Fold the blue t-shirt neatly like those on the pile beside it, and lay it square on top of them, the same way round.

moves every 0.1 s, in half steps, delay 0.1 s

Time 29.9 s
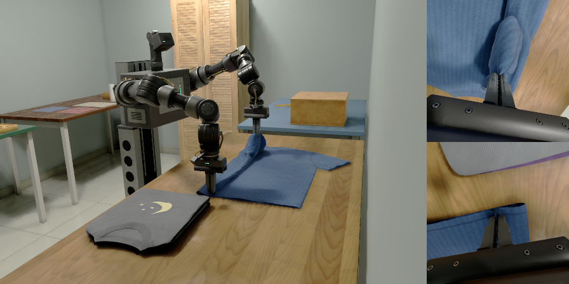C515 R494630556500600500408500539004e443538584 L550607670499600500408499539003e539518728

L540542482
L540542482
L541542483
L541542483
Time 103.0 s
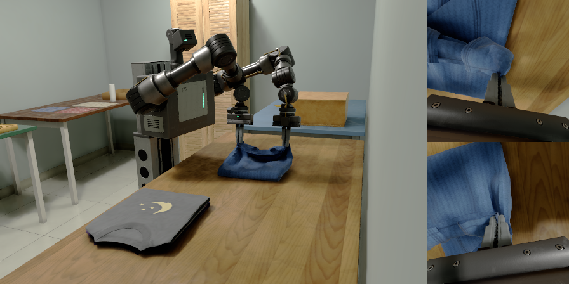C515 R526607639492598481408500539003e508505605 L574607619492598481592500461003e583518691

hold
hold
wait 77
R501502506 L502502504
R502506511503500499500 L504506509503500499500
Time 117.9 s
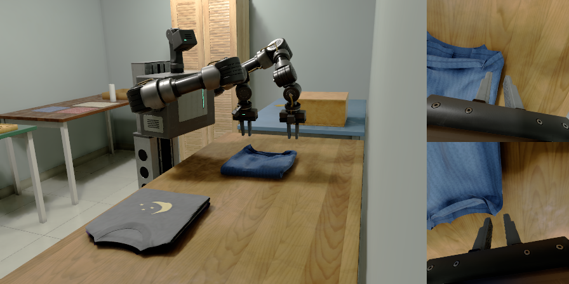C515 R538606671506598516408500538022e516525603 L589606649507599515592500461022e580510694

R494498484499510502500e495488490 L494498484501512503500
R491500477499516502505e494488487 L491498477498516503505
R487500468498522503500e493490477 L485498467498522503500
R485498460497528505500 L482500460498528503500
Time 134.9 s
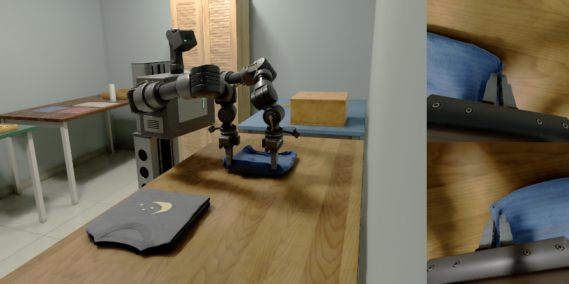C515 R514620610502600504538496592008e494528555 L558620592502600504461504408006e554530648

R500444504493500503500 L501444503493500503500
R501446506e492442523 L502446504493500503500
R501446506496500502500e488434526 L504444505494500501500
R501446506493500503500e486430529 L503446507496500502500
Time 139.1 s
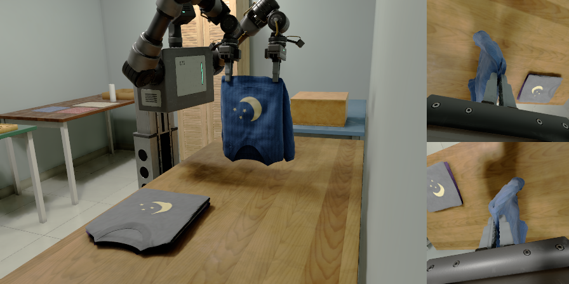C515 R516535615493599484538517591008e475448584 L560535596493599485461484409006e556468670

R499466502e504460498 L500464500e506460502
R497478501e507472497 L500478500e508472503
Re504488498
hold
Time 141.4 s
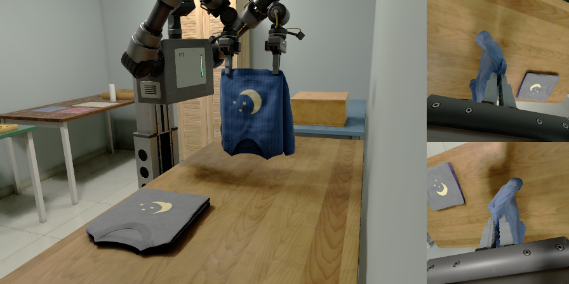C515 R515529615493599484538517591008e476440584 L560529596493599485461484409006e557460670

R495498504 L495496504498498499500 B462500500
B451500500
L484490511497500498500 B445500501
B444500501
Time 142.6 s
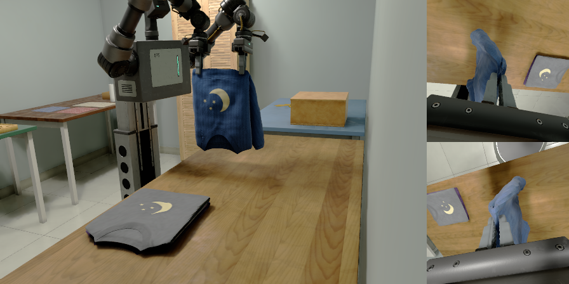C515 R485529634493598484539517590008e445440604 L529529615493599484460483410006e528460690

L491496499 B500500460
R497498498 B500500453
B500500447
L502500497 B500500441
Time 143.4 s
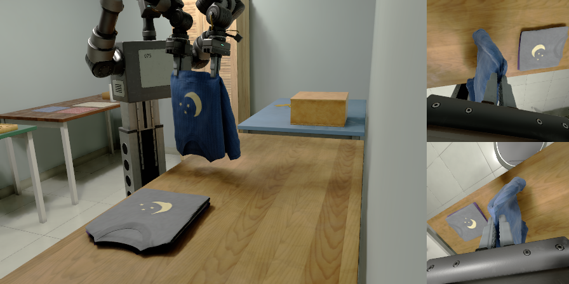C515 R462529618489598487564517575008e415440600 L498529586489599487436483425006e519460658

B500500419
B500500417
R499498502 L500498500 B500500415
R498498503500502500500 B500500414
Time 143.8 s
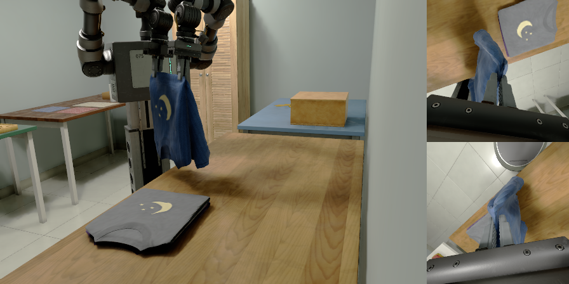C515 R441529610486599490580517558008e391440604 L469529571486599491419483443006e506460635

B500500414
B500500417
B500500418
B500500421
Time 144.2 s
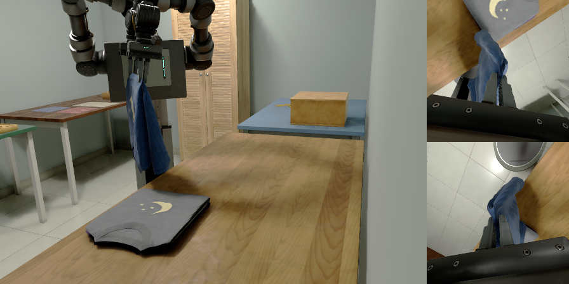C515 R417529607484599494592517535008e368440614 L434529562484599495408483465005e487460615

B500500423
B500500429
B500500435
B500500440
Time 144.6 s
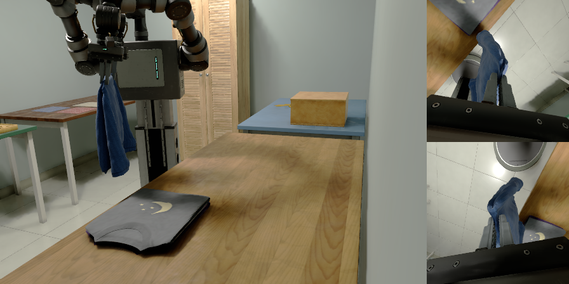C515 R396529609483599498598517514008e350440627 L403529562483599498402483487005e466460602

B500500445
B500500452
L503500499 B500500460
B500500468
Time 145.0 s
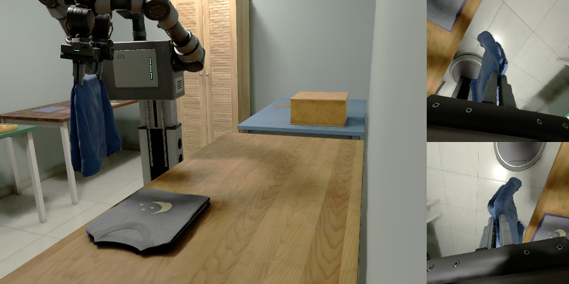C515 R382529614483599501598517497008e339440639 L380529566483599501402483503005e449460595

R503498499 L504500500 B500500475
L504498500 B500500483
R503500499500498500500 B500500491
R503500499 L503498499 B504500501
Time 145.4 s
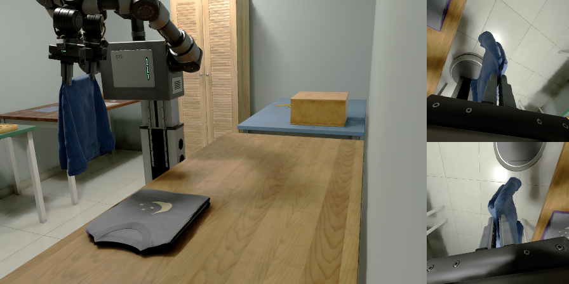C515 R375529617483599502598517490008e334440646 L370529570483599502402483511005e441460593

R503500499500500500500 B513500512
L502500497500500500500 B525500525
L502504489 B537501536
B548502545
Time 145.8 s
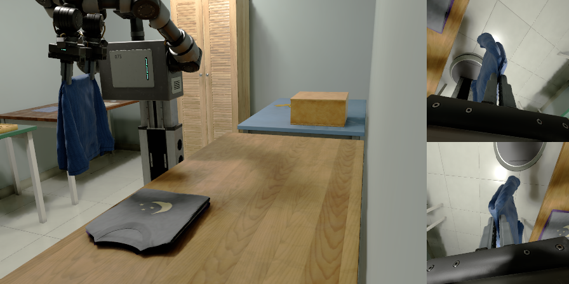C515 R376528613483599501598517493008e334440638 L373528565483599501402483508005e443460589

B557503553
B562503557
L504500498 B565503559
R503498502 B565503560
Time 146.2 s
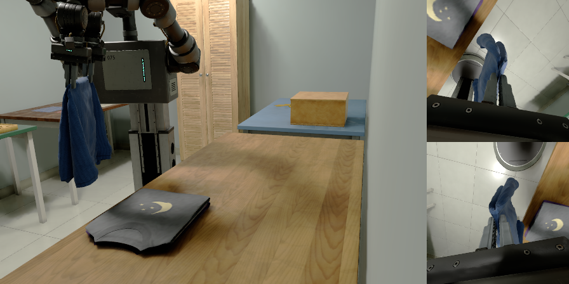C515 R385529583483599499598517508008e339440604 L388529535483599499402483493005e454460571

L502498504 B563504560
L502500501500498500500 B558503554
B551502545
B541502537
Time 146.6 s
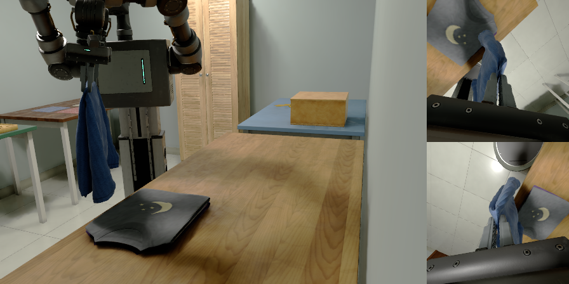C515 R399529553484599496595517525008e351440566 L412529507483599497404483476005e470460554

B529501529
L496494510 B516501515
R496496510 L495494508498500499500
hold
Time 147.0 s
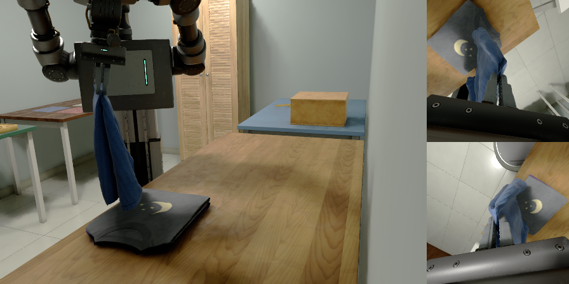C515 R409529539484599495593517533008e359440548 L425529493483599495407483468005e478460545

L496496507
hold
hold
hold
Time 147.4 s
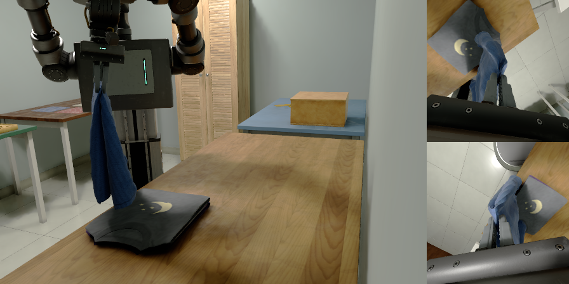C515 R408529540484599494593517532008e359440548 L424529495484599495407483468005e478460546

hold
hold
hold
hold
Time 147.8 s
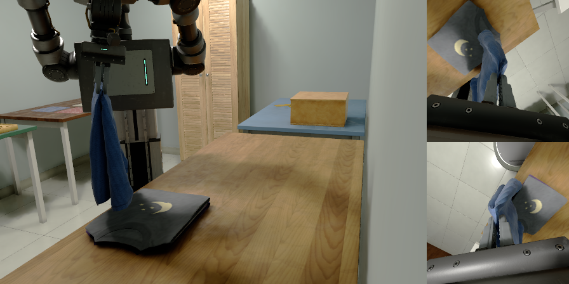C515 R408529540484599494593517533008e359440548 L424529494484599495407483468005e478460546

hold
hold
hold
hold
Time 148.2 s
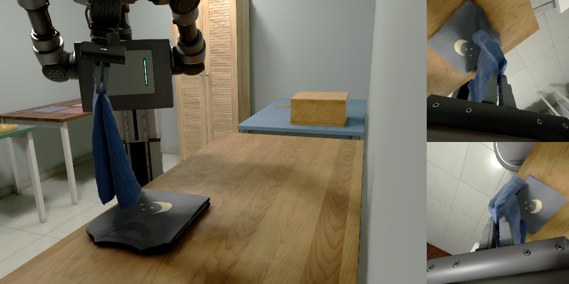C515 R408529540484599494593517533008e359440548 L424529494484599495407483468005e478460546

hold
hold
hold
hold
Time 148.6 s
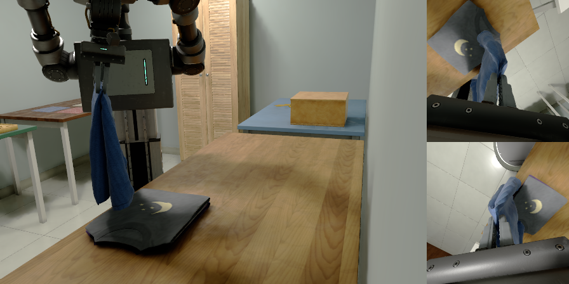C515 R408529540484599494593517533008e359440548 L424529495484599495407483468005e478460546

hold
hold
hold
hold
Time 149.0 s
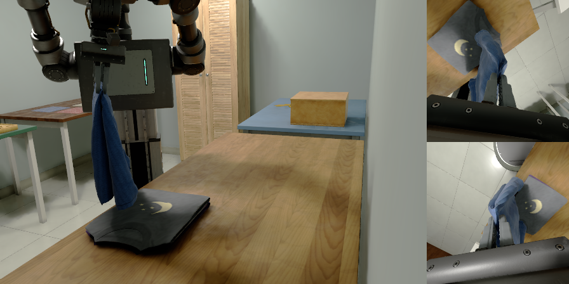C515 R408529540484599494593517533008e359440548 L424529495484599495407483468005e478460546

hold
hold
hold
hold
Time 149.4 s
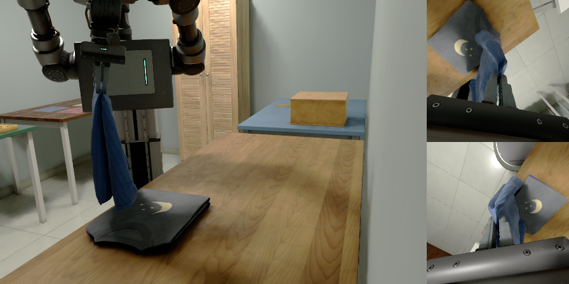C515 R408529540484599494593517533008e359440548 L424529495484599495407483468005e478460546

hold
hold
R501500498
R500500496500498500500 L502500497499498502500
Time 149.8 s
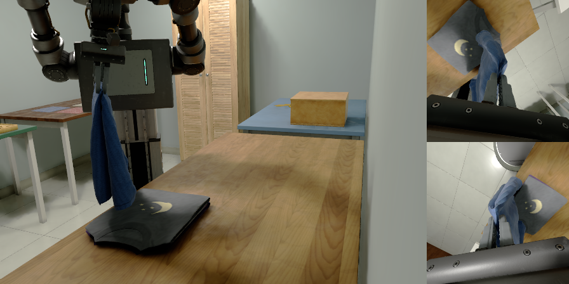C515 R408529540484599494593517533008e359440548 L424529495484599495407483468005e478460546

R501500491499496502500 L506500494499494502500
R501500487499494502500 L509498489499494502500
R502498482500494504500 L511498486498492503500
R499498478500492504500 L513500482498490503500
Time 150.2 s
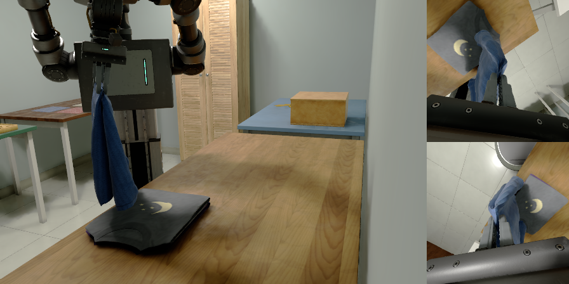C515 R408529538483598494592518535008e360440548 L425529493483598494408482465005e479460545

R498500473497488505500 L517500480497488505500
R500500467497486505500 L520500475497488505500
R501500465496486507500 L522500473496488507500
R501500461496486507500 L521500471496486507500
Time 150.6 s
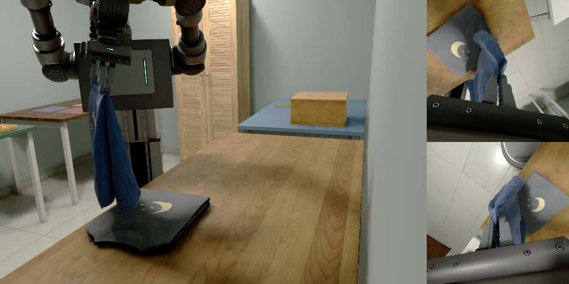C515 R408529532480598491588522541008e362440549 L428529489481598491411478459005e482462544

R500500460496486507500 L521500471496484507500
R500500460496486507500 L521500471496484507500
R500502460496486507500 L520502472496484507500
R500502460496486507500 L519502474496484507500
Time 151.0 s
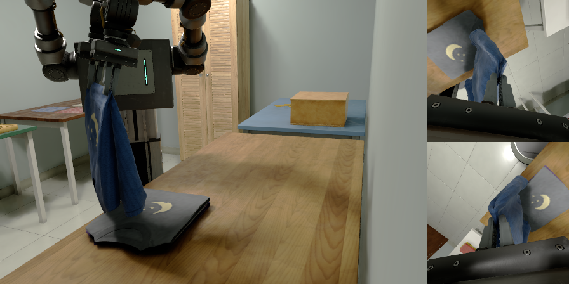C515 R408529524477596486583527550008e367441549 L433529483477596486417473450005e487464543

R500502460496484507500 L520502472496484507500
R498500458494484506500 L520500472496486507500
R498500458494484506500 L517500473494486506500
R498500458494486506500 L516502475494484506500
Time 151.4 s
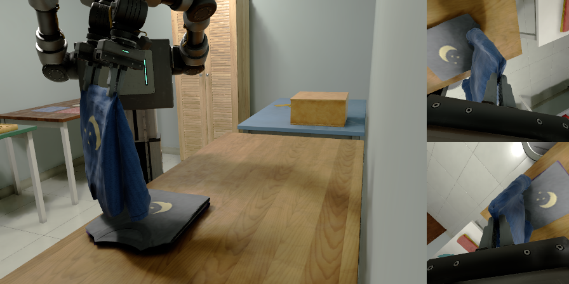C515 R408530515474595481575532557008e370442549 L437530477474595481425468443005e491467542

R498502458494486506500e517502503 L517502473494484506500
R499502457494484506500 L517502473494486506500
R501502458495484504500 L517502473494486506500
R500502460495486504500 L516502475495484504500
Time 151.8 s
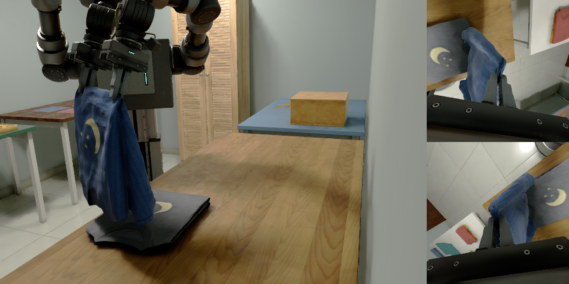C515 R407530506473593474567538564008e374442549 L440530471473593474432462437005e494469542

R497502456494486506500 L514502474495484504500
R497502456494486506500 L512502474494484506500
R497502456494486506500 L513502475494484506500
R499504457492484505500 L513504475492486505500
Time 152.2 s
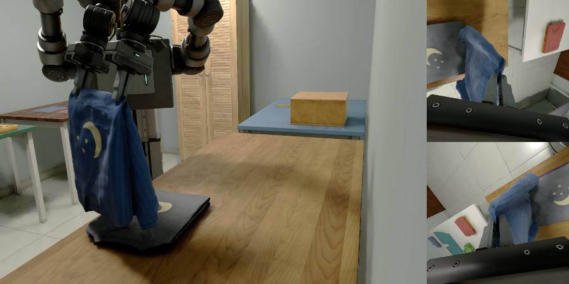C515 R407531497472591468559542569008e376444548 L443531466473591468441458431005e496472541

R499506457492484505500 L513504475492486505500
R497504456493486503500 L512504474492486505500
R497504456493486503500e495520478 L510504473492486505500
R497506453492484505500e494522475 L509506475494484506500
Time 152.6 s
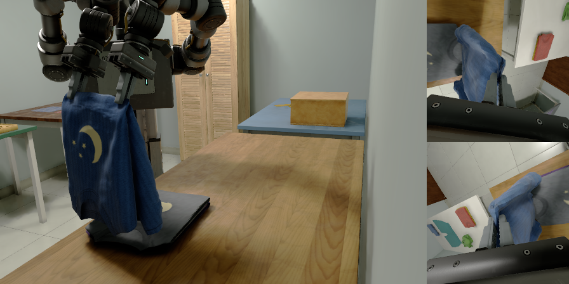C515 R407532487473588461550547573008e377447546 L446532460473588461450453428005e498474540

R498508454492484505500 L511508476495484504500
R498508454492486505500e496518481 L512508474493484503500
R499506457493486503500e490522475 L509508478492486502500
R497506460493486503500e490520479 L507506478493486503500
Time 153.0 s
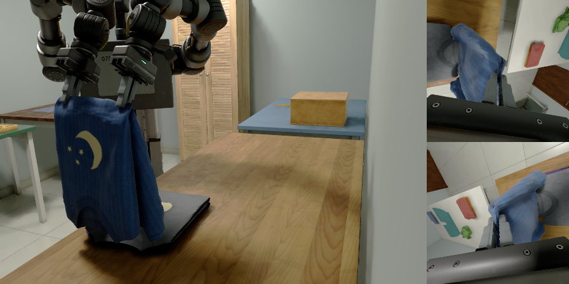C515 R406534477475585454541552575008e376451541 L448534455475586454460448425005e498477539

R496504465493488503500e494512487 L505506482493488503500
R498504470494490501500 L503504483494490501500
R501502477494492501500 L505502489496492502500
R501504484e493512489 L504502490496494502500
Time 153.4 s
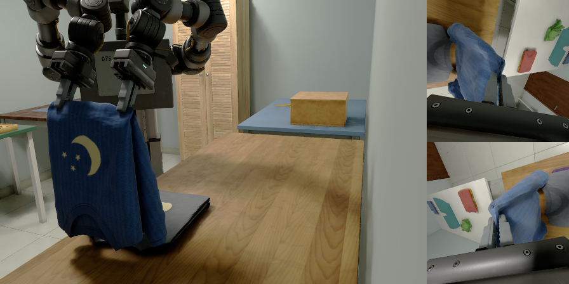C515 R405535469478583449533556576008e374454537 L449535450478583449467444424005e498479538

R500502488499496502500e492514486 L502502494
R500500493e490512489
R498500496 L501500498500498500500
R500500500498500499500
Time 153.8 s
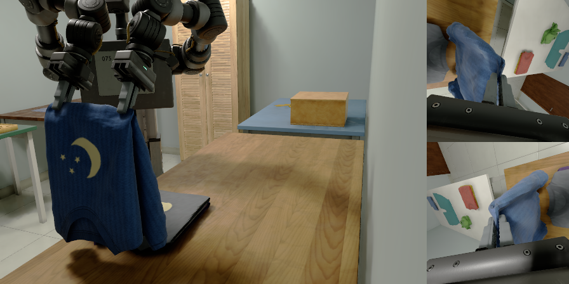C515 R406536466479582447530557576008e373457535 L450536449479582447469443424005e498480538

hold
R501498503
hold
hold
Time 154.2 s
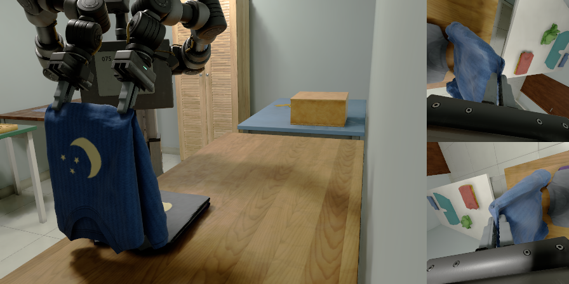C515 R406536466479582447530557576008e372457535 L450536449479582447470443424005e498480538

hold
hold
hold
hold
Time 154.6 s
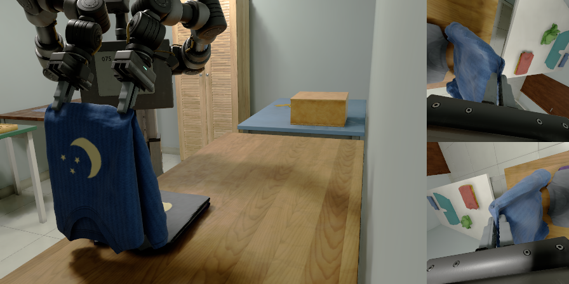C515 R405536466479582447530557576008e372457535 L450536449479582447470443424005e498480538

hold
hold
hold
hold
hold
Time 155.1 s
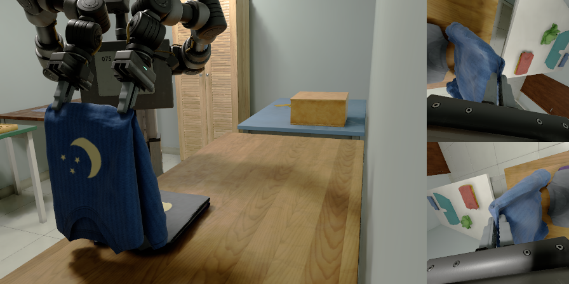C515 R405536466479582447530557576008e372457535 L450536449479582447470443424005e498480538

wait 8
R498500496499498502500 L499500497
R497500493 L497500493497498501500
R493502489499500502500 L493502489
R492504483496500502500 L492504483496500502500
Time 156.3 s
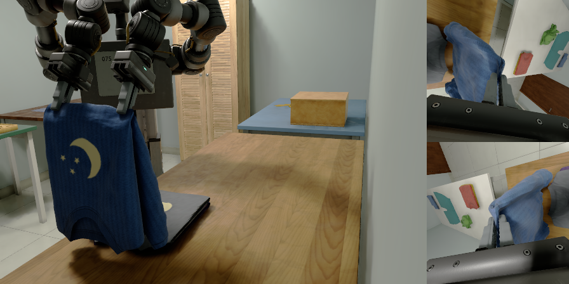C515 R405536465479582446529558576008e372457535 L450536448479581446470442424005e497480537

R491508477494500501500 L491508477494500501500
R492510476494500501500 L492512476493500503500
R491514480496500502500 L492516479
R494520487496500502500 L494520487496500502500
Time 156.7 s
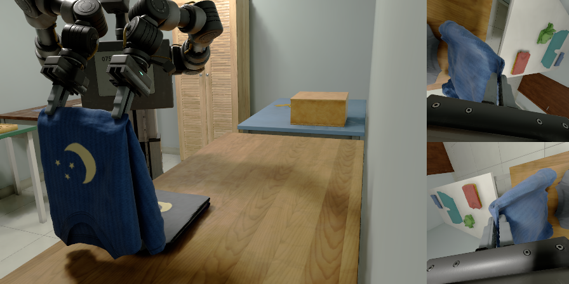C515 R403538461478580444529561574008e372459533 L448538443478580444471439426005e495483536

R500532500 L498530499
R504540509 L504540509
R509544520 L507544519
R510542525 L513542525e536512504
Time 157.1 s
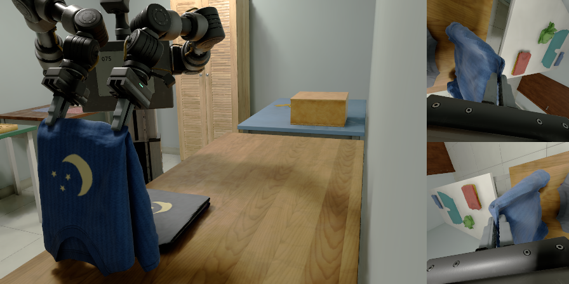C515 R403545461477579443529562573008e373463531 L447545443477579443471438427005e496487535

R513540532 L513540532
R514536537503500499500 L514534537503500499500
R515526540 L517528541
R515518543503500499500 L517518544503500499500
